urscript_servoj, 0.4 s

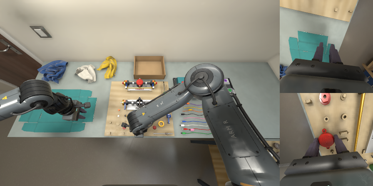R joints 91 -4 -128 112 -54 -12 -67, 273 3 34, 0 -1 -100, 100 -1 0, 50. L joints 103 70 -115 129 -77 -4 -123, 348 331 172, 0 0 -100, -100 1 0, 23. Torso joints 679. Base. Head 0 66. Camera 219 0 769, 41 0 -91, 0 -100 0
servoj([1.5939, -0.0670, -2.2354, 1.9598, -0.9424, -0.2151, -1.1779]) # right
rq_move(118) # right
servoj([1.8037, 1.2182, -2.0050, 2.2494, -1.3512, -0.0657, -2.1409]) # left
rq_move(192) # left
set_torso([0.679])
set_base([0.000, 0.000, 0.0000])
set_head([-0.0024, 1.1520])

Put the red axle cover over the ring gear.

servoj([1.6485, 0.0189, -2.1291, 1.9549, -1.0284, -0.1253, -0.8837]) # right
rq_move(145) # right
set_base([0.000, 0.000, -0.0001])
